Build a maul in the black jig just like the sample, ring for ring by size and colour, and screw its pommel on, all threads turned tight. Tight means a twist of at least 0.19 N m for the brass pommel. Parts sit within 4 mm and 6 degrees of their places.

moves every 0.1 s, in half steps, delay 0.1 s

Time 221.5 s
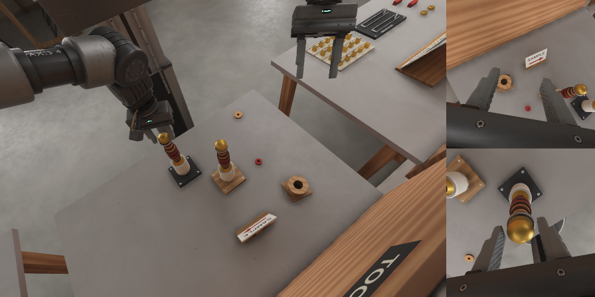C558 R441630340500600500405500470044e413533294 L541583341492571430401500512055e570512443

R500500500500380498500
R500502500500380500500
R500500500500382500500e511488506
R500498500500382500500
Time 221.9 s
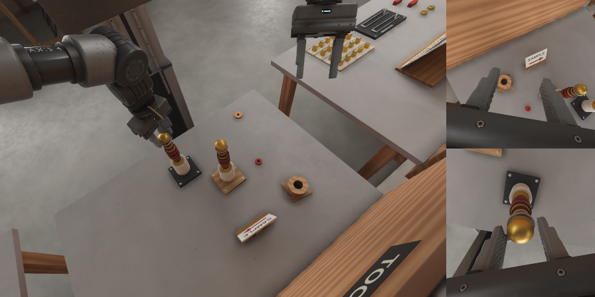C558 R441630340500600500461500408044e414531295 L541583341492571430401500512055e570512444

R500498500500382498500
R500500502500380498500e507486503
R498500500500382500500
R500500500500382500500
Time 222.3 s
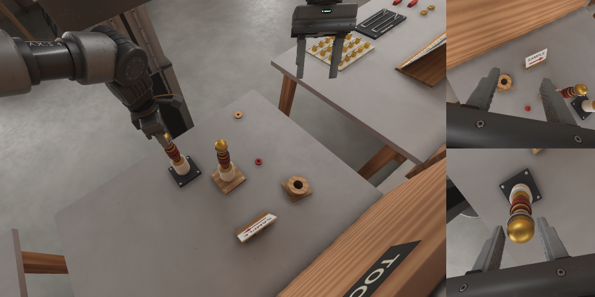C558 R441630341500600500544500410044e416528295 L541583341492571430401500512055e570512443

R500500500500380500500
R500500500500380500500e508486501
R500500500500382500500
R500500500500388500460
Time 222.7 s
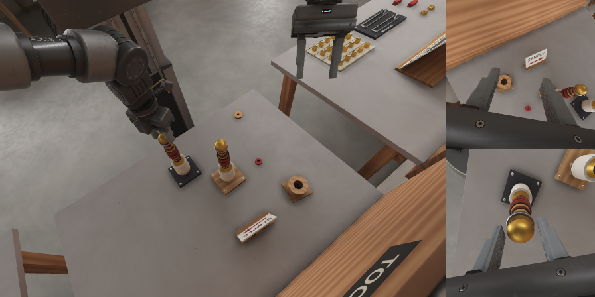C558 R441630340500600500597500475044e418525296 L541583341492571430401500512055e570512443

R500500500500428500460
R500500500502474500460
R500500500502496500465
R500500500500508500500
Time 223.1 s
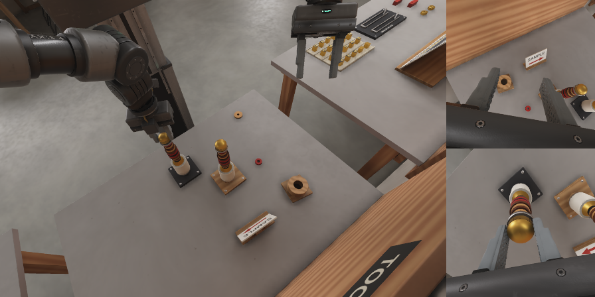C558 R441630340500600500599500517034e419524297 L541583341492571430401500512055e570512443

R498500500500548500500e500498500
R500500500500592500500
R500500500500614500500
R500500500500618500500
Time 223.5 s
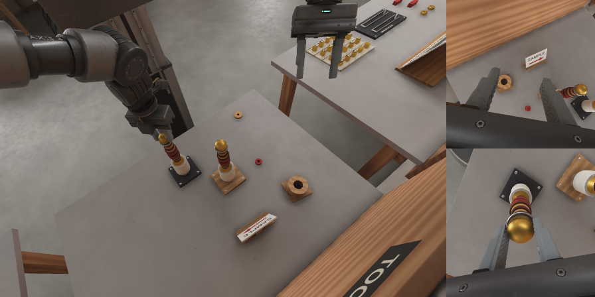C558 R441630340500600500596500474033e418524297 L541583341492571430401500512055e570512444

R498500500500618500500
R500500500500620500500e494512499
R500500502500618500500
R500500500500618500500
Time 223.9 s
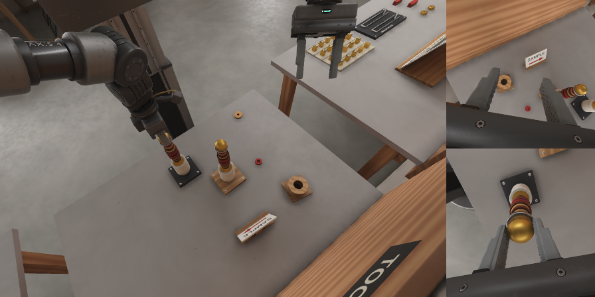C558 R441630340500600500543500410033e416527296 L541583341492571430401500512055e570512444

R500500500500620500500e494512499
R500500500500620500500
R500500500500618500500
R500500500500620500500e496508499
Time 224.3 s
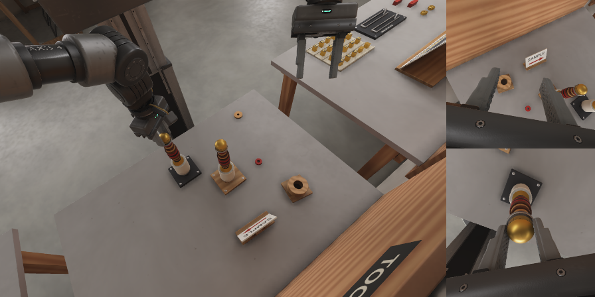C558 R441630340500600500460500408033e415530295 L541583341492571430401500512055e570512444

R500500500500620500500
R500500502500620500500
R500500502500618500500
R500500500500618500500e496508499
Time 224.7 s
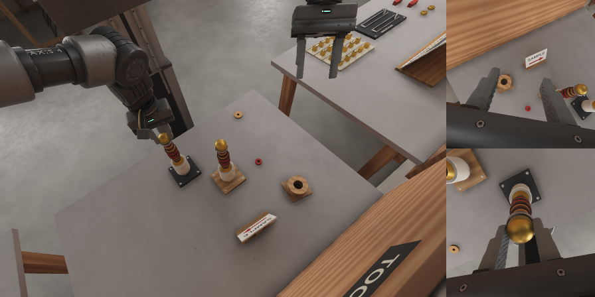C558 R441630340500600500404500471033e414532295 L541583341492571430401500512055e570512443

R500500500500618500500
R500500500500620500500
R500500500500620500500
R500500500500620500500e493510497
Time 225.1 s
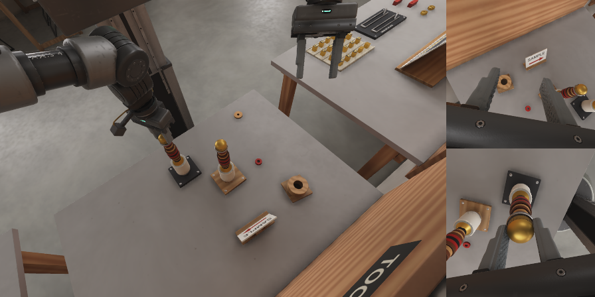C558 R441631340500600500415500553033e413535294 L541583341492571430401500512055e570512443

R500500500500620500500
R500500502500620500500
R500500502500618500500e496508499
R500500500500610500500e500494498
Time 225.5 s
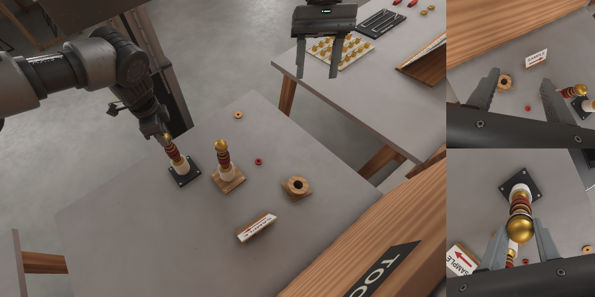C558 R441631341500600500486500599033e411537294 L541583341492571430401500512055e570512443

R500500500500572500500
hold
hold
hold
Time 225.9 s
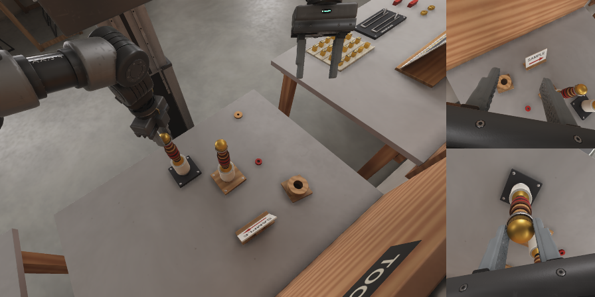C558 R441631340500600500528500596033e412537294 L541583341492571430401500512055e570512444

R500500500500500500511
hold
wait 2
R498500500500474500500
R498500500500428500500e502490498
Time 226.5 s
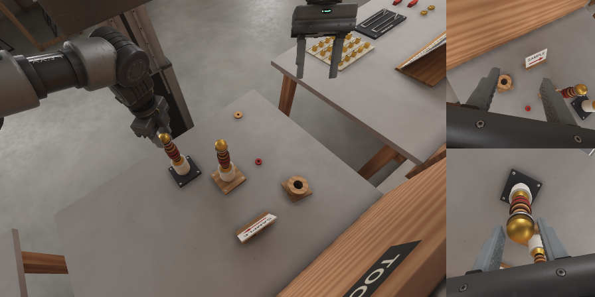C558 R441631340500600500528500596044e412537294 L541583341492571430401500512055e570512444

R500500500500394498500
R500498500500382498500
R500500500500380500500e508486501
R500500500500382500500
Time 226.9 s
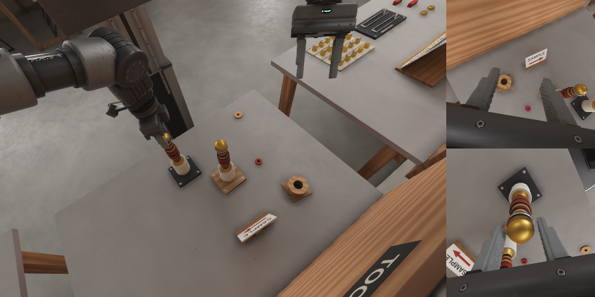C558 R441631340500600500463500593044e412535294 L541583341492571430401500512055e570512444

R500500500500382500500
R498500500500382500500e506486501
R500500500500382500500
R500498500500382500500
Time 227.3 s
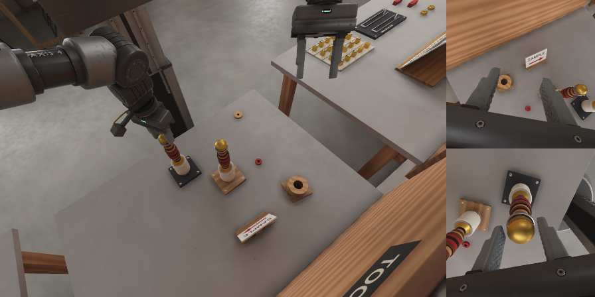C558 R441631340500600500406500533044e414532295 L541583341492571430401500512055e570512444

R500500502500380500500
R500500502500382498500e506486501
R500500500500382498500
R500498498500382500500
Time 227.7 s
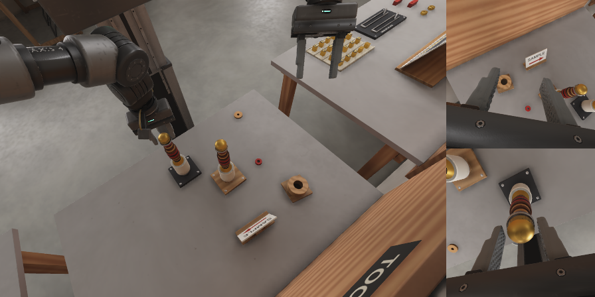C558 R441631341500600500413500450044e415530295 L541583341492571430401500512055e570512443

R500498500500380500500
R500500500500380500500e509486504
R500500500500382500500
R500500500500382500500
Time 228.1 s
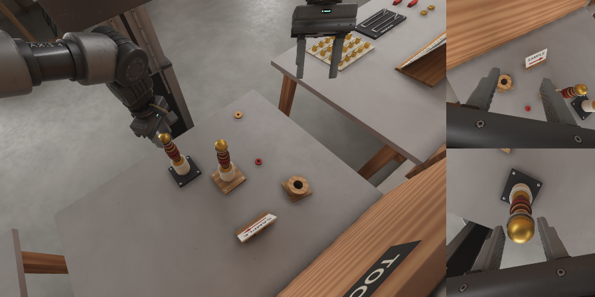C558 R441631341500600500482500402044e417528296 L541583341492571430401500512055e570512444

R500500500500380500500
R498500500500380498500e506486503 Le500500498
R500500500502382498500
R500500500500382500500
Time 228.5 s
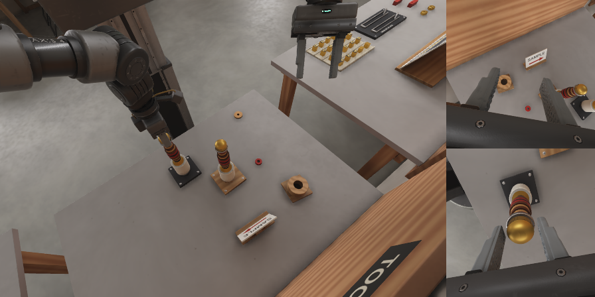C558 R441631341500600500562500422044e418525297 L541583341492571430401500512055e570512444

R500500500500380500500e502498500
R500498500500380500500e493508495
R500500500500406500460
R498500500500452500460
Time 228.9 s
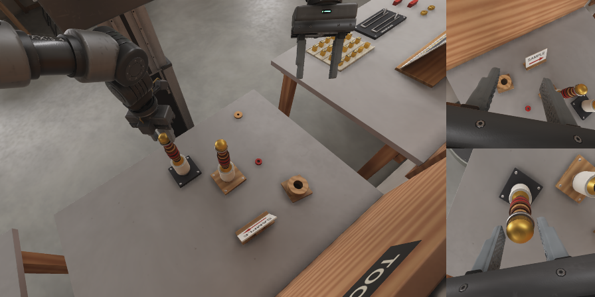C558 R441631341500600500600500496044e418525297 L541583341492571430401500512055e570513444

R498500500500486500460
R500500500500500500460
hold
hold
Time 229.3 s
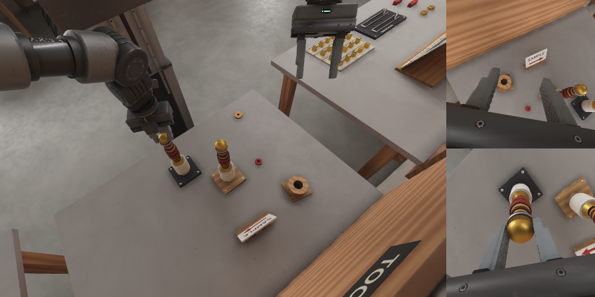C558 R441631340500600500598500517033e418525296 L541583341492571430401500512055e570512444

R500500500500526500500
R500500500500572500500
R500500500500606500500
R500500500500616500500e491510494
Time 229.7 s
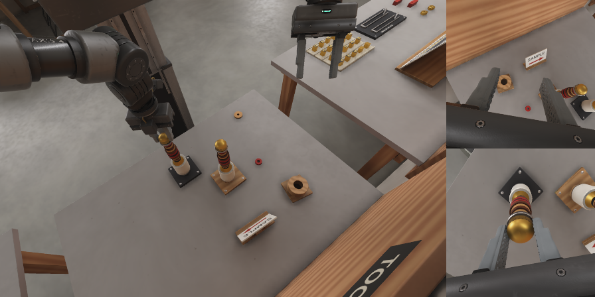C558 R441631340500600500600500494033e418526296 L541583341492571430401500512055e570512444

R500500500500618500500
R500500502500618500500
R500500502500618500500e494508497
R500500500500620500500
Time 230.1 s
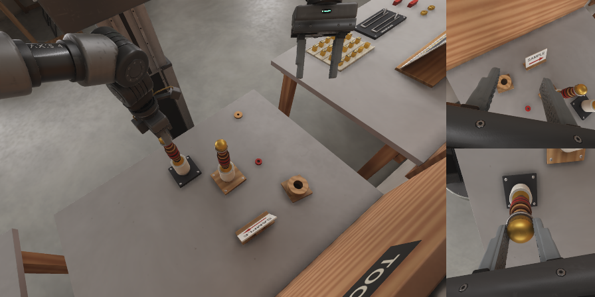C558 R441631340500600500562500421033e416529295 L541583341492571430401500512055e570512444

R500500500500618500500
R498500500500618500500
R498500500500618500500
R500500502500620500500e498508500
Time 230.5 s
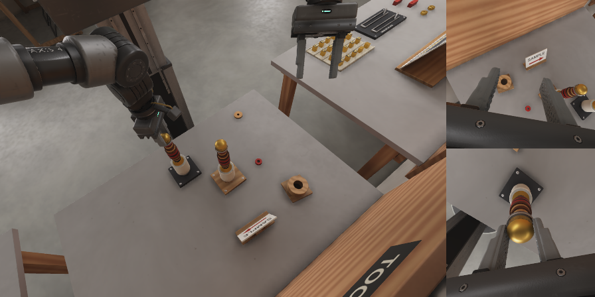C558 R441631340500600500481500402033e414531295 L541583341492571430401500512055e570512444

R500500502500620502500
R500500500500618502500
R500500500502618500500
R500500500500618500500e496508499
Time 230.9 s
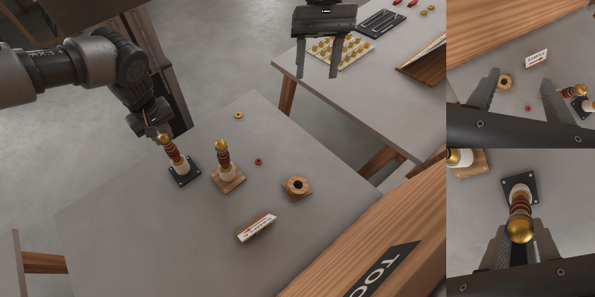C558 R441631340500600500413500451033e413533295 L541583341492571430401500512055e570512444

R498500500500618500500
R500500500500620500500
R500500500500620500500
R500500500500618500500e496508499
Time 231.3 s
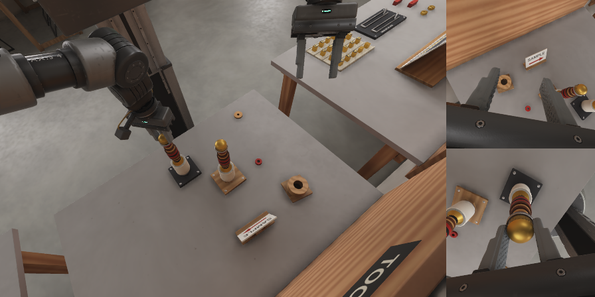C558 R441631340500600500406500535033e412536294 L541583341492571430401500512055e570512444

R500500500500620500500
R500500502500618500500e508488501
R500500502500618500500e510484502
R500500500500618500500
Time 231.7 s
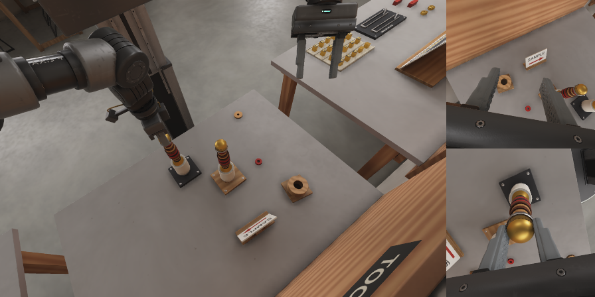C558 R441631340500600500465500594033e412536294 L541583341492571430401500512055e570512444

R500500500500592500511
R500500500502546500500
hold
R500500500500502500500
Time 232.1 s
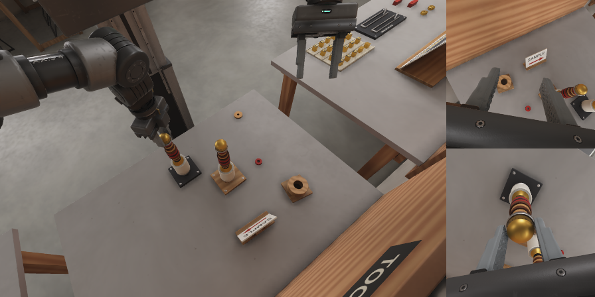C558 R441631340500600500527500596044e412537294 L541583341492571430401500512055e570512444

R500500500500474500500
R500500500500428500500e506488501
R500498500500394500500
R498498500500382500500
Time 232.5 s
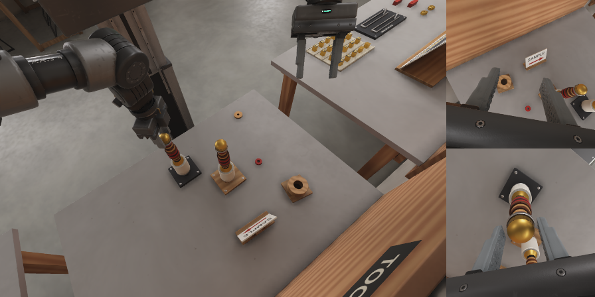C558 R441631340500600500505500600044e412536294 L541583341492571430401500512055e570512444

R500500502500380498500
R500500500500382498500e507486503
R498500500500382500500
R500500500500380500500
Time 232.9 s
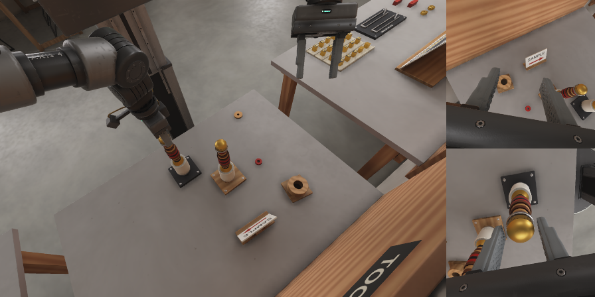C558 R441631341500600500428500570044e413533294 L541583341492571430401500512055e570512444

R500500500500382500500
R500500500500382500500e509488504
R500500500500380498500
R500498500500380498500
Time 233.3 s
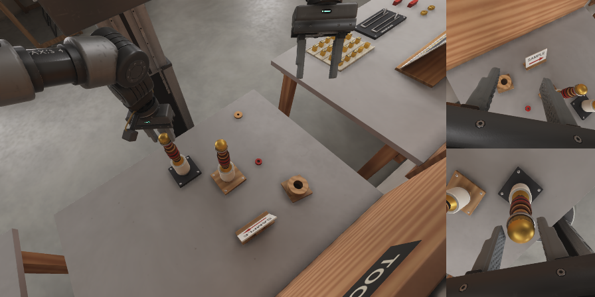C558 R441631340499600500400499491044e415531295 L541583341492571430401500512055e570512444

R498498500500380500500e509484504
R500500500500380500500
R500500500500380498500
R500500500500382498500
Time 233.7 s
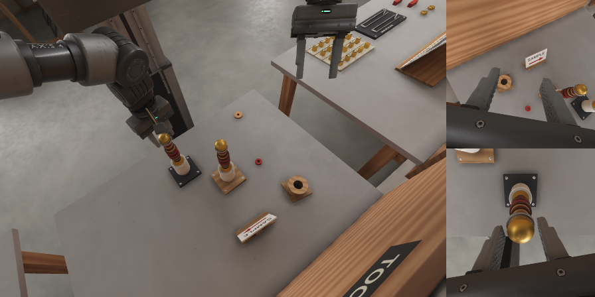C558 R441631340500600500442500418044e416528296 L541583341492571430401500512055e570512444

R498500500500382500500e510482502
R500500500500382500500
R500500500500380500500
R500500500500380500500
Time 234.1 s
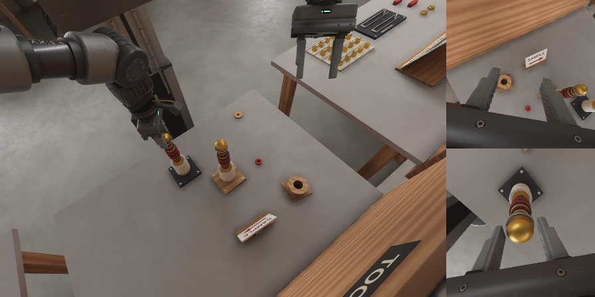C558 R441631340500600500524500403044e418526296 L541583341492571430401500512055e570513444

R500500500500382500500e509486504
R500498500500382498500e496500499
R500498500500382498500
R498502500500382500500
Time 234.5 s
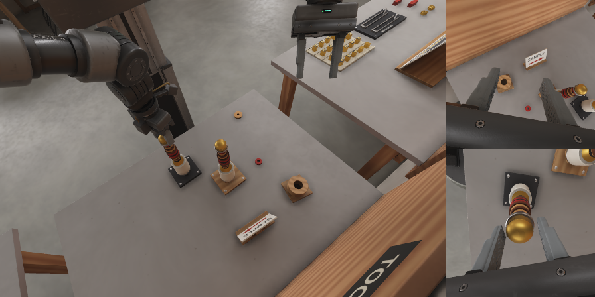C558 R442631340500600500589500455044e419524297 L541583341492571430401500512055e570512443

R498502500500408500460
R500498502500452500460
R500498502500486500460
R500500500500498500467
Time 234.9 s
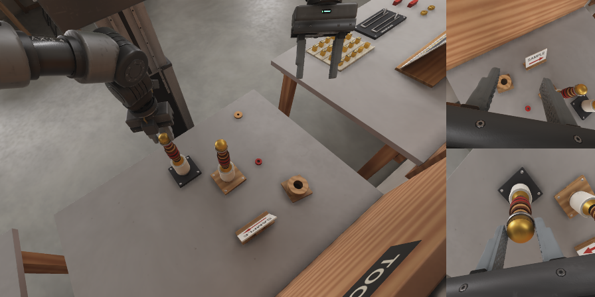C558 R441631340500600500599500517034e419524297 L541583341492571430401500512055e570512443

hold
hold
hold
hold
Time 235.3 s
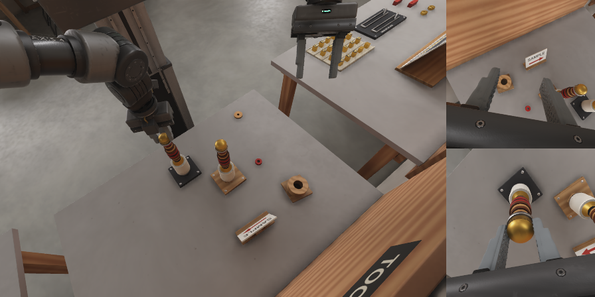C558 R441631340500600500598500518033e419524297 L541583341492571430401500512055e570512443

R500500500500550500500
R500500500500598500500
R500500500500618500500
R500500500500618500500e493508495
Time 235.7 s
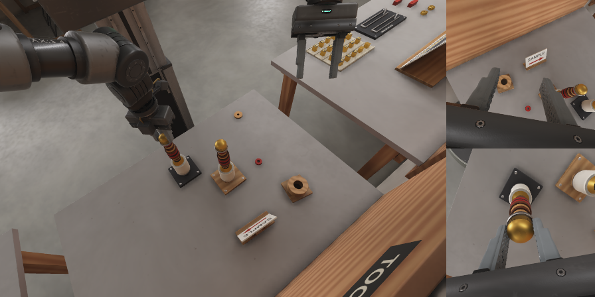C558 R441631340500600500596500473033e418525296 L541583341492571430401500512055e570512443

R500500500500620500500
R500500502500620500500
R500500502500620500500
R500500500500620500500e493512497
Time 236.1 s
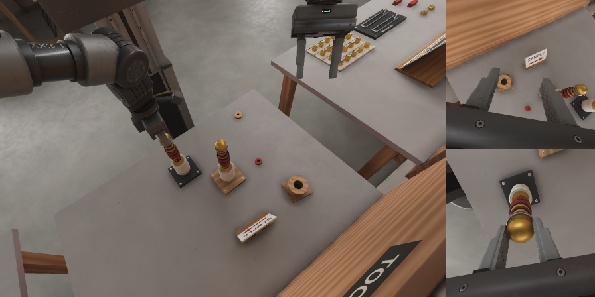C558 R441631340500600500542500409033e416528296 L541583341492571430401500512055e570512443

R500500500502620500500
R500500500502620500500
R500500502500620500500e494508497
R500500502500620500500
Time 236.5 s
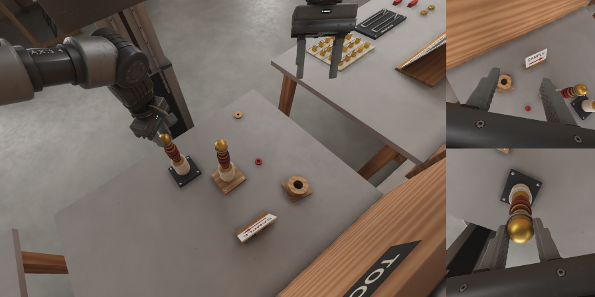C558 R441631340500600500458500409033e414531295 L541583341492571430401500512055e570512443

R500500502500620500500
R500500500500620500500
R500500500502620500500e492510499
R500500500502622500500
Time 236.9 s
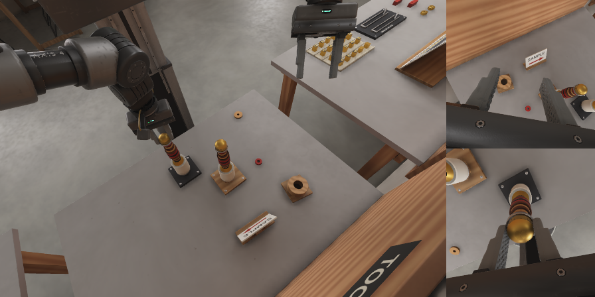C558 R441631341500600500404500473033e413533295 L541583341492571430401500512055e570512443

R500500500500622500500
R500500500500620500500
R500500500500620500500e494510499
R500500500500618500500
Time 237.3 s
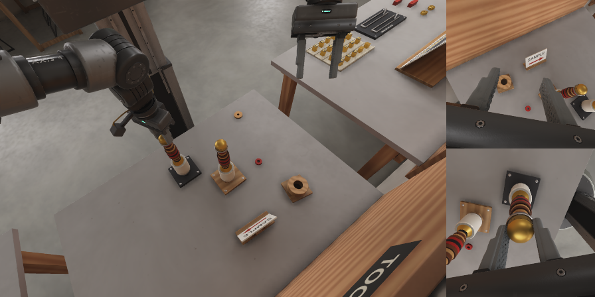C558 R441631340500600500417500556033e411536294 L541583341492571430401500512055e570512443

R500500500500620500500
R500500500500612500500e507490503
R500500500500574500500
hold
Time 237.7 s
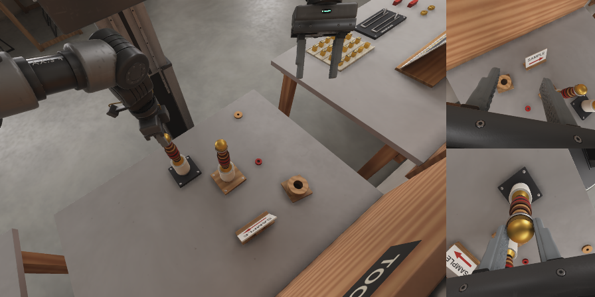C558 R441631340500600500482500598034e411537294 L541583341492571430401500512055e570512443

hold
hold
R498500500500516500500e504492501
R498500500500532500500
